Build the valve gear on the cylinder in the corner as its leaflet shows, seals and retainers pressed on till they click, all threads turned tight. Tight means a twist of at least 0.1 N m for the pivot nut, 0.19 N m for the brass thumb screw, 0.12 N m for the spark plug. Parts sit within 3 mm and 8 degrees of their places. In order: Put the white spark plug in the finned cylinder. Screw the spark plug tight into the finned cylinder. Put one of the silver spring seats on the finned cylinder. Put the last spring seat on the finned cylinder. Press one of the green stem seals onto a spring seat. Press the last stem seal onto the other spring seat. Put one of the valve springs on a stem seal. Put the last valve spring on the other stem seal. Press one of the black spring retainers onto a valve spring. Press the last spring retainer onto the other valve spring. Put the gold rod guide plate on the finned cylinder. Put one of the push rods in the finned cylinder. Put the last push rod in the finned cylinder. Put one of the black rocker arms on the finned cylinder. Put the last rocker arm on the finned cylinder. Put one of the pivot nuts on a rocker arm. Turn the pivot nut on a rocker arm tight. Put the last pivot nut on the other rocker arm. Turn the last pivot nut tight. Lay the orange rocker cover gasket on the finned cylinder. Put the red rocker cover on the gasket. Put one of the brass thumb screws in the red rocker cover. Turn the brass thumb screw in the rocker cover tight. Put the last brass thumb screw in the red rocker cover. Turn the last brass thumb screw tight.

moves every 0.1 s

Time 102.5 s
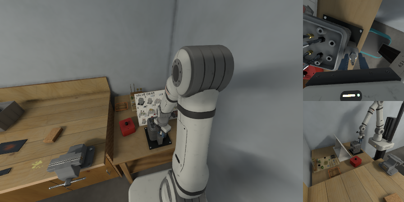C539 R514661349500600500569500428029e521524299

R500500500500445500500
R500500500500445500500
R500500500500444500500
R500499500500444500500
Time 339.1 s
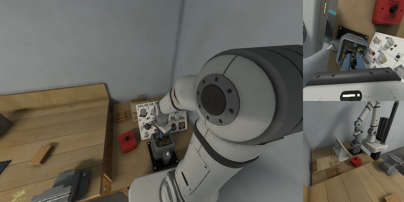C539 R509644336500600499440501580016e524519272

R497499501501557500500
R497499502500557501500
R497499502500558501500
R497499502501558501500
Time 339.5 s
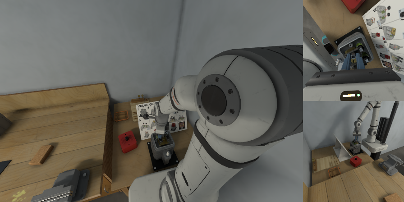C539 R509644335501600499528500596016e524519272

R497499503501557501500
R497499503501557501500
R497499504501557500500
R497499504501557500500
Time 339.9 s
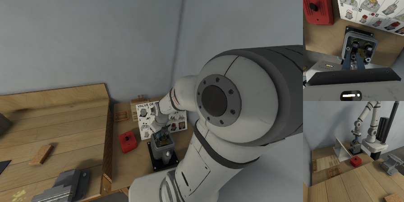C539 R509644335501600499584500554016e524519272

R498499504501557501500
R498499504501557501500
R498499504501557500500
R499499504501557500500
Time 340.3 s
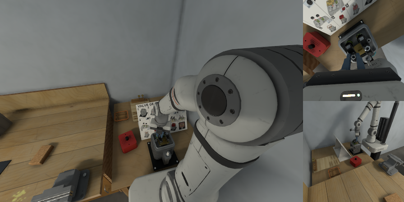C539 R509644335500600499594499465016e524519272

R499499504501557500500
R499499504501557500500
R500499504501557500500
R500499504501557500500
